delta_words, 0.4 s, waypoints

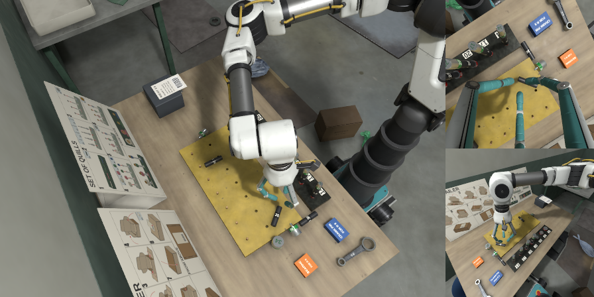R 139 839 315, 15 99 -7, -51 2 -86, 28, tips 0 -21 200, 17 10 200, -17 10 200. Base. Camera 946, -3 87 50, 100 4 0

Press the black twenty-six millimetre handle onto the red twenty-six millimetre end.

R left 2 down 52 near 12 tipaway 3 ccw 8 tipleft 9 open 1i500500500m500500500 B500500500
